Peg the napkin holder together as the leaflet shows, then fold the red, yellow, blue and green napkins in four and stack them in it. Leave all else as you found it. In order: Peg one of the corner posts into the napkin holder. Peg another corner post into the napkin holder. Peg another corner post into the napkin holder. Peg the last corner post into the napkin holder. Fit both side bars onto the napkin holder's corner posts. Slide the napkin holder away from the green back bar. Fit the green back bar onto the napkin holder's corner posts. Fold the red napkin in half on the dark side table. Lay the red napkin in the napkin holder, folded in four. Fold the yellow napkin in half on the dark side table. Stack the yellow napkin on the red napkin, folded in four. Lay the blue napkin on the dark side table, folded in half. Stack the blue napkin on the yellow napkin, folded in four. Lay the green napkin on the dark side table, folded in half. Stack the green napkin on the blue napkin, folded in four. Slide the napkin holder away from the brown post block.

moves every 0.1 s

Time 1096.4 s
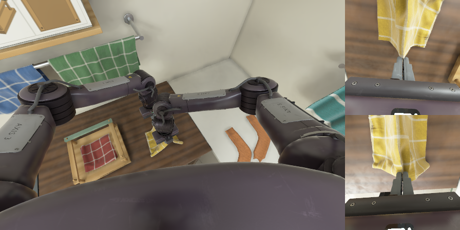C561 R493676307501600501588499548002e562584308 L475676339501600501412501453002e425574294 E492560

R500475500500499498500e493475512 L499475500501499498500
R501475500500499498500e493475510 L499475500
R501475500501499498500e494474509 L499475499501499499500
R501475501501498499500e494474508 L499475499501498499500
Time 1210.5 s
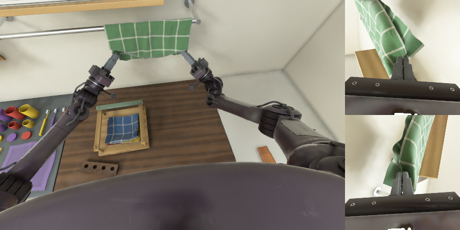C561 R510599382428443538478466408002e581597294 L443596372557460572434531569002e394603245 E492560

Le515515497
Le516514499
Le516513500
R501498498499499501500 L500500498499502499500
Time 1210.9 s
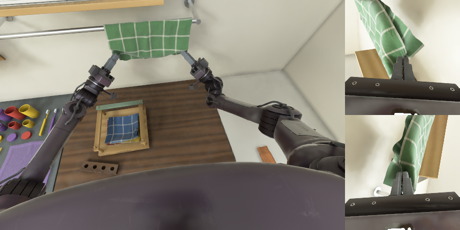C561 R510599382428442538479466408002e581597294 L443596372557460572435531569002e400609243 E492560

R501498496497497501500 L500500496498504497500
R501498495495495501500 L500499494496506494500
R502498494493493501500 L501499493495508492500
R502497493492492501500 L502500492495510492500
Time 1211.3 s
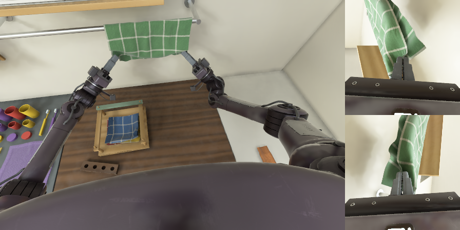C561 R511599381426445537487458410002e585596293 L444597370561459568446542573002e400609242 E492560

R502497493491491501500 L502500492494510491500
R502498493491491501500 L501499493494510491500
R502497493492491501500 L500500492494510491500
R502497493492492501500 L500499492494510491500
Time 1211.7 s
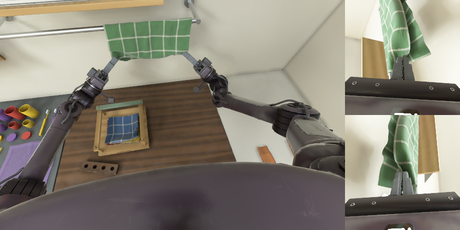C561 R512598378422448534499446416002e590593293 L444597367565457563464555575002e400609243 E492560

R502497492491492501500 L502499491495510491500
R502498491491492501500 L502499491495510492500
R502497491492492501500 L501499490494510492500
R502497490491493500500 L501497489493507492500e505504498
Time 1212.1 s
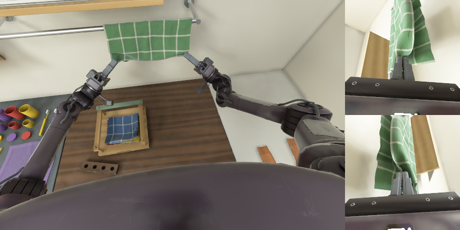C561 R512597375419451531510435424002e594591291 L444597364568454557482565574002e400609243 E492560

R503497489489496499500 L501498488490504494500e505506490
R504496486487498499500 L502498486488502496500
R504496484486500499500 L502497484487501496500
R503497484486501498500 L502497484486500497500
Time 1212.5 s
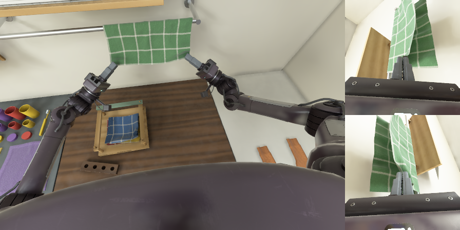C561 R514596370417460539510421439002e605583287 L445596358566460563489579560002e402612235 E492560

R502497484486500498500 L503497484486499497500
R502496484486500498500 L503497483486499497500
R503497483486501497500 L503497483486499497500
R503497482486501497500 L503497483486499497500
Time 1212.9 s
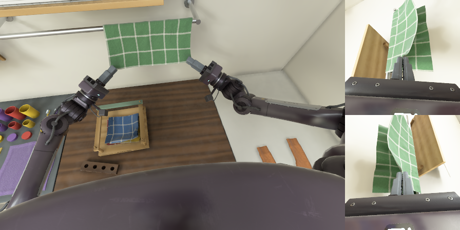C561 R515595363416472547506410458002e615575281 L446595351564472572492591542002e402612224 E492560

R503495483486500498500 L503496483487499497500
R503495484486500498500 L503495483487499497500
R502495484485501498500 L502495484486500497500
R502495484485501498500 L502495485485500498500
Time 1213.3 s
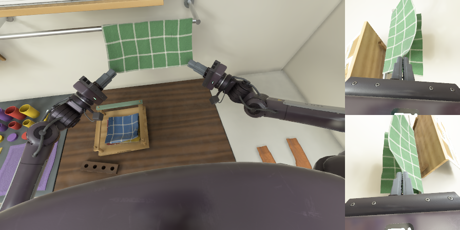C561 R516594357416484552504403476002e621567273 L447594345562484577496597524002e401611215 E492560

R502494485486501497500 L502495485485499498500
R502494485486501497500 L502494485486499498500
R503493485486501497500 L503493485486499498500
R503493485486500497500 L503493486486499498500
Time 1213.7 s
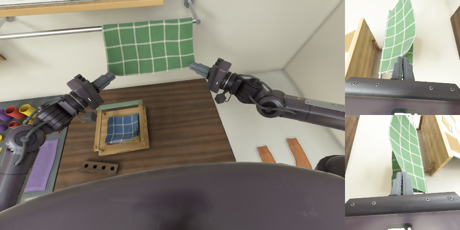C561 R517591351417499556500400498002e626560266 L448591339561499580499600502002e398608210 E492560

R502493486486500498500 L502494485486499498500
R502493486486501498500 L502493485486499497500
R502493485486501497500 L503493485486499497500
R502493484486501497500 L503493485486499498500
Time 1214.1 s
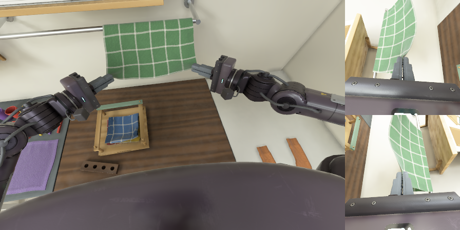C561 R518588344418516555496403522002e629553258 L449588332559516579503597478002e394604208 E492560

R502493484486501497500 L502493484486499498500
R502493484486501497500 L503493484486500498500
R503493485486501497500 L503493485486500498500
R502494485486501497500 L503493485486499498500
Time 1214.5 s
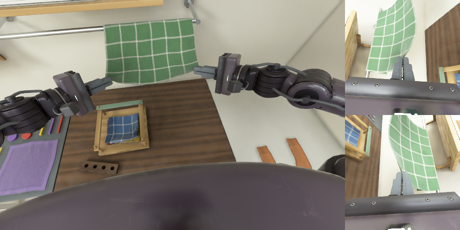C561 R519585338420531551492410542002e630549252 L450585326559531575506590458002e388598211 E492560

R502494485486501497500 L503494485485499498500
R503494485486501496500 L503495485485499499500
R502494485486501495500 L502494485486498500500
R502495485487502495500 L502495485486498500500
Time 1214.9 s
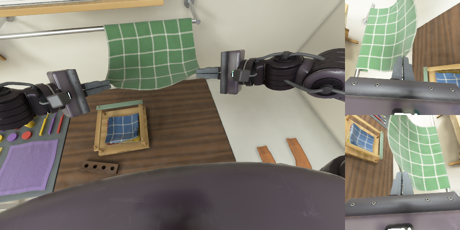C561 R520583332424546545488421561002e630548250 L452583320557546568509579439002e380589216 E492560

R502495485487502495500 L503495485485498500500
R503494485486502495500 L503494485485498500500e485476520
R503494485486501495500 L503494485486499500500e490483521
R502495485486501495500 L503495485486499499500e490475517
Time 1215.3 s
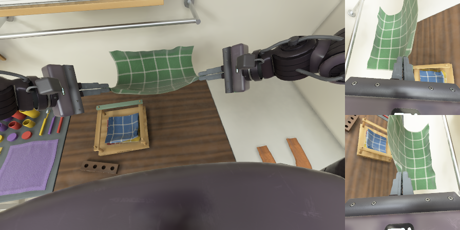C561 R522581326429560536485437576002e630548253 L453581314556559558511564424002e374579225 E492560

R502495485487502496500 L503495484485498500500e487464510
R503494485487502496500 L502495484485498500500e489460507
R503494484487502495500 L503494483486499500500e491459502
R503494485487502495500 L502494484487499499500e495469505
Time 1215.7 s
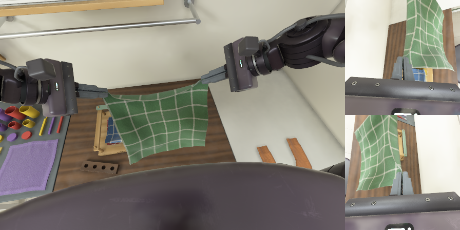C561 R523578319434571525484454587002e629549259 L454579307554571545513546412002e370562228 E492560

R502495486488501496500 L501494486488498499500e499487513
R501495488490501496500 L501495488489499500500e501498520
R501497491492501497500 L502497490492500500500e502502520
R501498493494500498500 L501498493494500500500e501501513
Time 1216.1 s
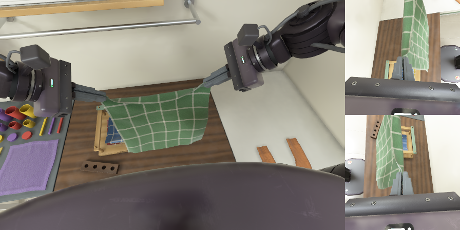C561 R524577315438577516484468593002e627549266 L455578303554576535515532407002e370559233 E492560

Re500497503 Le501500507
R500499498500500500500
hold
R500500498
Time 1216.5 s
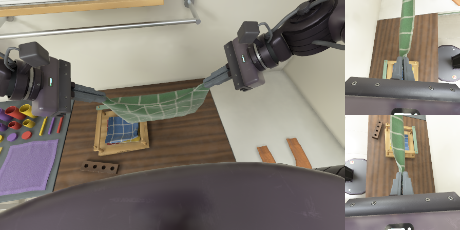C561 R524577315438577515483469594002e626547266 L455577303554577534515531406002e370558235 E492560

hold
hold
R500500500 L500500499500499500500
hold
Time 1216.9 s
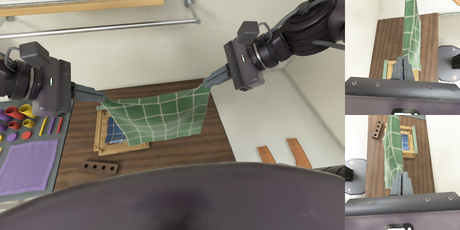C561 R524577315438577515483469594002e626547266 L455577303554577534516531406002e370558235 E492560

hold
hold
B500500496
B500500483
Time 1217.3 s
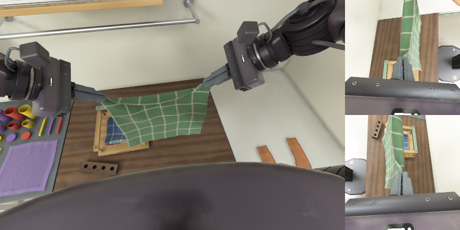C561 R524577315438577515483469594002e626547267 L455577303554577535516531406002e370558234 E492560

B501500466
B501500451
B501500441
R502500499 B501500437
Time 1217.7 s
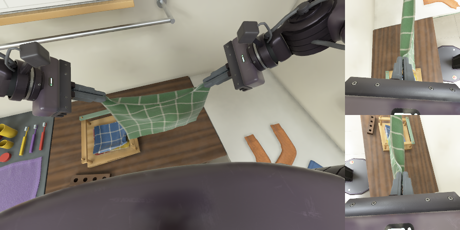C561 R524577315438577515483469594002e625547269 L455577303554577534516531406002e369558231 E492560

B501500440
B501500448
B501500462
B501500479
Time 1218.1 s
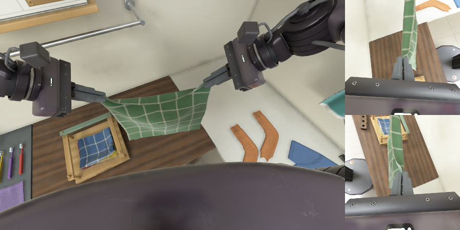C561 R524577315438577515483469594002e626547267 L455577303553577534516531406002e369558234 E492560

hold
hold
hold
hold
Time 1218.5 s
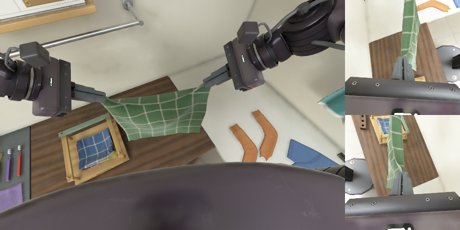C561 R524577315438577515483469594002e627547266 L455577303554577534516531406002e370558235 E492560

hold
hold
hold
hold
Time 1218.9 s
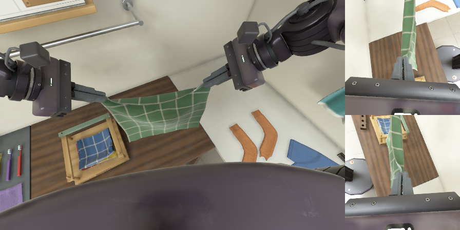C561 R524577315438577515483469594002e626547266 L455577303554577534516531406002e370558235 E492560

R499502504500499500500 L499502501500499500500
R498505509500498500500 L498505504500498500500e500499500
R496508516501497500500 L497508508501497500500e499495497
R495510520501497500500 L496510510501496501500e500499499
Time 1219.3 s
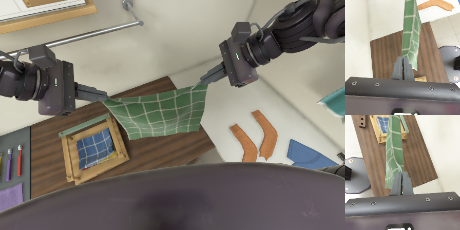C561 R523579319438577513480468593002e625548270 L454580305552577536518531407002e370557234 E492560

R495511522501497500500 L496511511501495501500e500502501
R495511522501496500500 L497511511501495500500e501505504
R496511521501496500500 L496510511501495500500e501506504
R496510521501496500500 L496511510501496501500
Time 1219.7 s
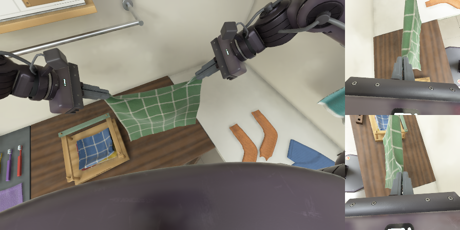C561 R520585330437577510474468591002e621549278 L452585311549577541526533409002e370559234 E492560

R495511521501496500500 L496511510501496501500
R495511522501496500500 L496510511501495501500
R495510522501497500500 L495510511501495501500
R494510522502497500500 L495509511501495500500
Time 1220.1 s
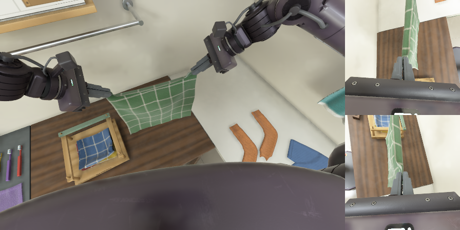C561 R518590341437577507469466589002e617551285 L450590317545577545531534411002e370561236 E492560

R493510521502496500500 L495509512501496500500
R492509521502497500500 L494510513501496501500
R491508521502498500500 L493510514502497501500
R490508521502497501500 L493509514502497501500
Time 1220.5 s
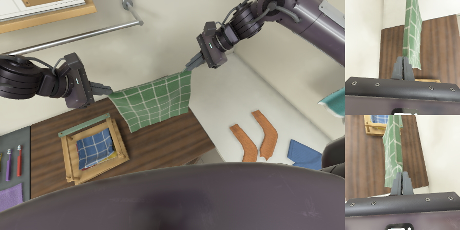C561 R515594349436577506465465587002e611552292 L448594322542577549535536413002e371563237 E492560

R490508521502497501500 L493508514502497501500
R490508521502498500500 L493508514501496502500
R490508521502498500500 L493508514501496502500
R490508522503497500500e481497517 L493508514502497501500
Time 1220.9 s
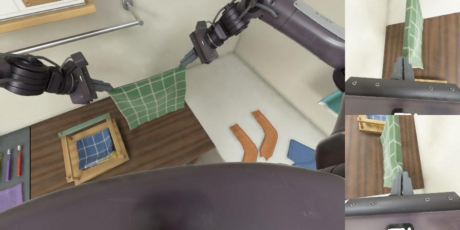C561 R510598359435576505462462584002e603553299 L445598329538577552539538416002e372566240 E492560

R490508522503497500500 L493509514502497501500
R490507520502498501500 L493508513502497501500
R493506514501498501500 L494505510501497501500
R496504509501499500500 L497503506
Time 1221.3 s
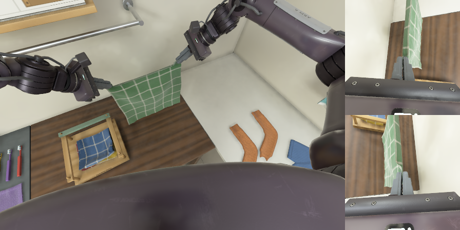C561 R506602369435576504458460582002e596552304 L442602336534576555542540419002e373568242 E492560

R499500504 L499501502501499500500
R501499500501500500500
hold
hold
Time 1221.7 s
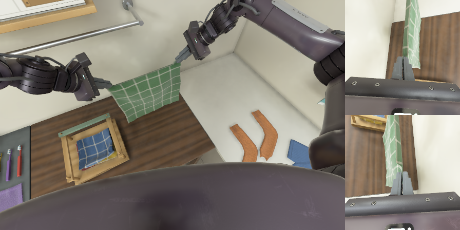C561 R505602369435576504458459581002e595552305 L441602336534575556542541419002e373569242 E492560

hold
hold
hold
hold
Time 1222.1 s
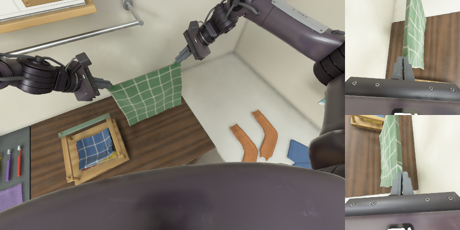C561 R505602369435576504458459581002e595552305 L441602336534576556542541419002e373569241 E492560

R501502496 L502502496
R503506493 L503507494
R505511490 L505511491
R506514488 L507513489
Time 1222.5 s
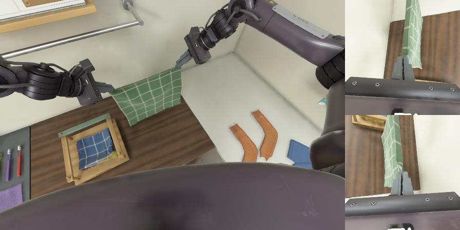C561 R507606367435576505458459581002e597554304 L443606334534576556542541419002e373569240 E492560

R506514487 L507514487
R507514486 L507514487
R507513485499499500500 L508513486499500500500
R507512485 L508512485
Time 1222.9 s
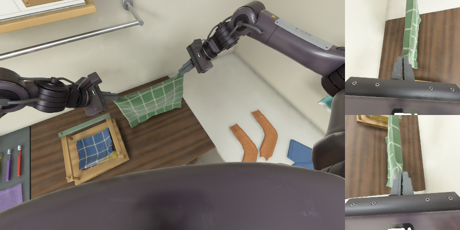C561 R509612361435576503458460581002e602557300 L446612328534576555542540419002e372569236 E492560

R508511484499500499500 L508511484499500499500
R509511483 L508510483499500499500
R509510483499500499500 L508510483499500499500
R508510483498500499500 L508510484499500499500
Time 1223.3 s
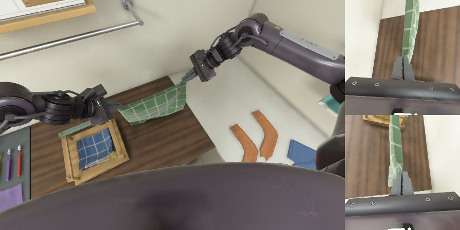C561 R513617354436577503458462582002e606559296 L449617322535576554543538418002e371568233 E492560

R508510484498500499500 L508511484498500500500
R508511484498500498500 L508511483497500500500
R508511484498500497500 L508511483496499500500
R509511484498500497500 L508511484497499500500
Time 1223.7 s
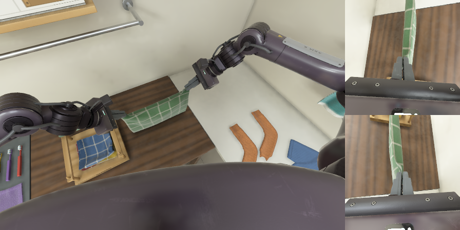C561 R516622348438579500457466583002e609560293 L453622315535579551543534417002e371568231 E492560

R508512484498500497500 L508511484497500500500
R508512484498500497500 L508512484497500500500
R508512484498501498500 L508512484496499499500
R508512484497501498500e504498496 L507513484496499499500
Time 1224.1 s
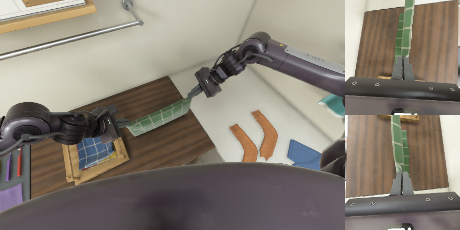C561 R520628341441581498456470585002e612561290 L456628308535581547544529415002e372570231 E492560

R508513484497500497500 L507513484496500500500
R507513485498500497500 L507513485497500499500
R507514485498500497500 L507514486497500499500
R507513485497500497500 L507514485496500499500
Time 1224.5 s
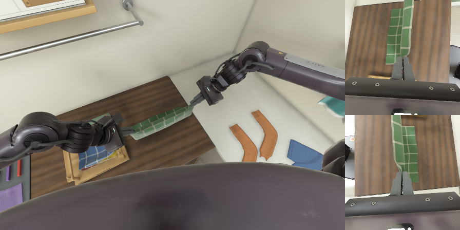C561 R523634335445583495455475586002e614561288 L460634302536583542544525414002e372572230 E492560

R508513485497500497500 L507513485496500499500
R508513485497500497500 L507513485496500500500
R507514485497500498500 L508514485496499500500
R507514485497500498500 L507514485496499499500
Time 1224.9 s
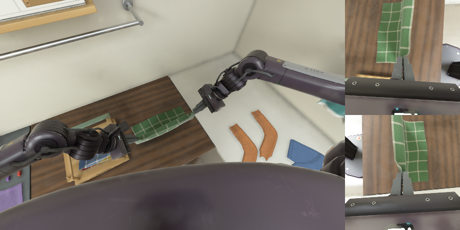C561 R526639330448585492455481587002e615562286 L462639297536585538545520413002e373575230 E492560

R507513486498500497500 L507513485497500499500
R507513486498500497500 L507513486497500499500
R507513485497500497500 L507513485496500499500
R507513485497500497500 L506513485496500500500
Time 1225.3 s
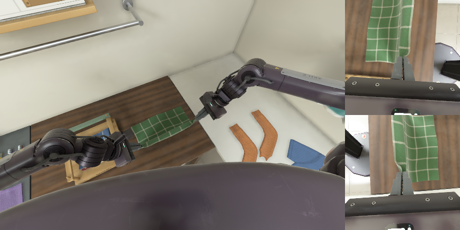C561 R529646324451587488454486588002e616563284 L466645291538586533546514412002e374578229 E492560

R508513485498500497500 L506514485496500500500
R507512486498500498500 L507513486497500499500
R505509489498500498500 L506509489498500499500
R504506492 L503506492498500500500
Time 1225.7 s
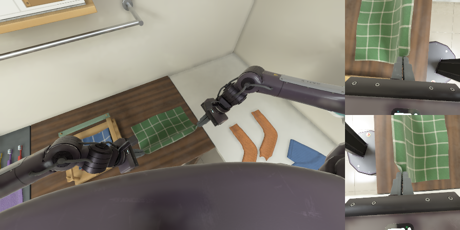C561 R532651318455588485454491588002e617565283 L469651285538588529546509412002e375581228 E492560

R502503496499500499500 L501503496
hold
hold
hold
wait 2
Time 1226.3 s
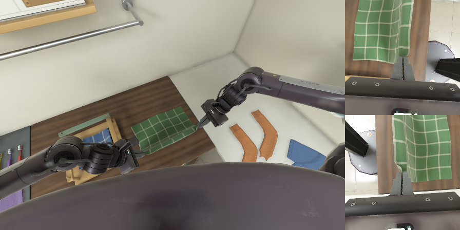C561 R532652318455588485454492588002e617565283 L469652285538588528546509411002e376582228 E492560

hold
R499499502499501500500 L498499501499499498500
R497499505497501500500 L497499504498499497500
R496498508495500500500 L495499508498500496500
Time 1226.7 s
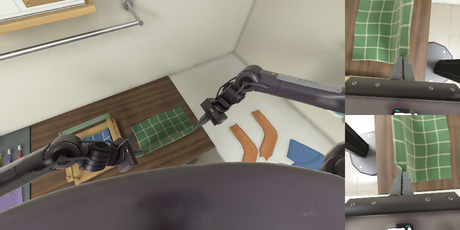C561 R531652320455587483454494589002e615565285 L468652286540587527546506412002e375581229 E492560

R495498510494500500500 L493499510497500495500
R495498511494500500500 L493498511496500495500
R495498511494500500500 L493498510496500495500
R496498512494500500500 L493498510496500494500
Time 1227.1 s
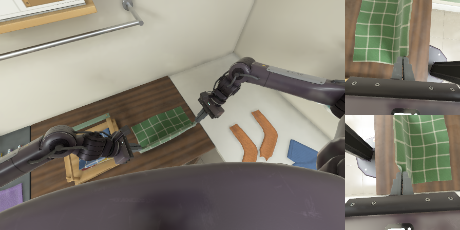C561 R529651324455586475454502589002e610567291 L465651291546586523547498412002e375579229 E492560

R496498512493500500500 L493498510496500494500
R496498511493500500500 L493498510497500495500
R496497512494500499500 L493498511497500495500
R496497512494500499500 L493498511496500495500
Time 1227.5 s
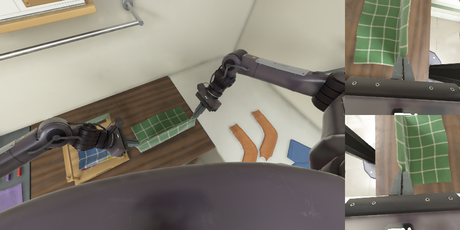C561 R527650330455582466454512588002e603567297 L462650297554582518546489412002e374578230 E492560

R496498511494500500500e479494518 L494498509496500495500
R497498509496500500500e483492514 L495498507497500496500
R498498506497500500500e487494509 L496498504498500498500
Re492497505 L498499501
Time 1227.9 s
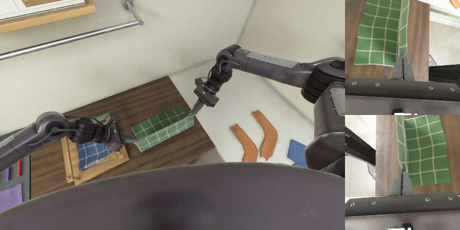C561 R526650333454580460454517587002e596565303 L460650299559580514545483412002e375579231 E492560

hold
hold
hold
hold
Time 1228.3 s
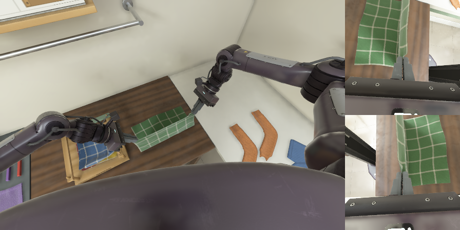C561 R526650334454579460454517587002e596565303 L460650300559580514545483413002e375579232 E492560

R501504499e498504501 L500504499e500503502
R501511499e498512501 L500511498e499510502
R501516499e498517502 L499516498500500500500e500517501
R501515499e498516502 L499515499e500517501
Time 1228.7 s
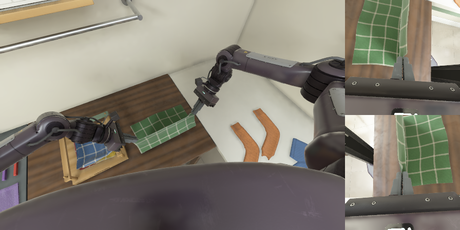C561 R526650334454579460454517587002e596565303 L460650300559580515545483413002e375578232 E492560

R501508500e498510501 L500509499e501511501
hold
R501499499
hold
